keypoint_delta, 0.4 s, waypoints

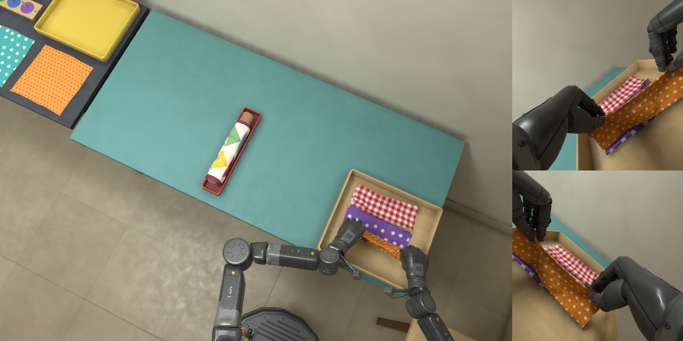R 546 1521 136, 3 89 45, 17 -45 88, 0, tips 16 33 124, 22 47 125, 4 47 126, -13 47 122, -28 49 109. L 384 1521 216, 32 89 31, -56 45 -70, 0, tips 15 -41 125, 22 -54 127, 4 -51 126, -12 -47 122, -28 -49 110. Base. Camera 1626, 1 96 28, 100 -1 0

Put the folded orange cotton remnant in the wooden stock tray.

R492520485475514439475524443t501516495i499492497m501496498r500500500l500501500 L493520484469515439476523448t501482493i499512495m500505497r500499500l500500500 B500500500
